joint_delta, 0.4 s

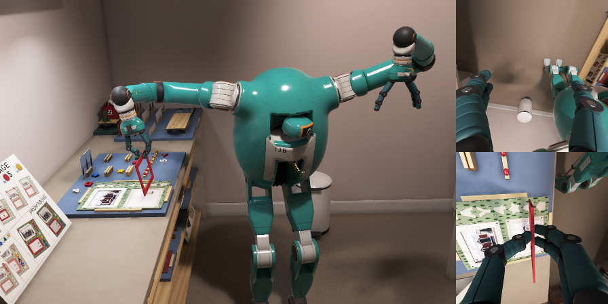R joints -54 56 76 113 -75 102 82, 98 -571 164, 4 23 -97, 16 96 23, 0, tips 0 -7 145, 12 9 146, -12 9 147. L joints -54 107 108 123 -55 109 -41, 268 348 335, 0 0 -100, 0 -100 0, 126, tips 0 75 145, 12 -74 147, -12 -74 147. Torso joints 444. Base. Camera 1666 -434 745, -93 11 -35, 13 99 -3

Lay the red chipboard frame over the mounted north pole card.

R530562468525528466590500t500513494i500492497m500490496 L500499500501500500500500 B500500500
